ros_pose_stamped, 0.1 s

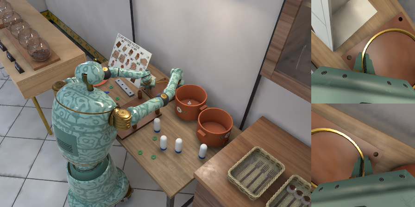R 765 -273 28, 15 6 -99, 33 -95 -1, 8. L 695 -74 29, 40 13 -91, 32 -95 1, 7. Base. Camera -578 -924 1429, 59 37 -72, 52 -85 -1
right_pose: {position: {x: 0.7653, y: -0.2726, z: 0.0276}, orientation: {x: -0.983, y: -0.164, z: -0.078, w: 0.017}}
right_gripper: {position: 0.0076}
left_pose: {position: {x: 0.6955, y: -0.0736, z: 0.0294}, orientation: {x: -0.964, y: -0.158, z: -0.213, w: 0.032}}
left_gripper: {position: 0.0069}
base: {forward: 0.0000, left: 0.0000, turn_left: 0.000}

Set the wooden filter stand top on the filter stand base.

right_pose: {position: {x: 0.7646, y: -0.2731, z: 0.0499}, orientation: {x: -0.983, y: -0.168, z: -0.078, w: 0.014}}
right_gripper: {position: 0.0003}
left_pose: {position: {x: 0.6951, y: -0.0728, z: 0.0518}, orientation: {x: -0.963, y: -0.162, z: -0.214, w: 0.034}}
left_gripper: {position: 0.0004}
base: {forward: 0.0002, left: 0.0001, turn_left: 0.000}
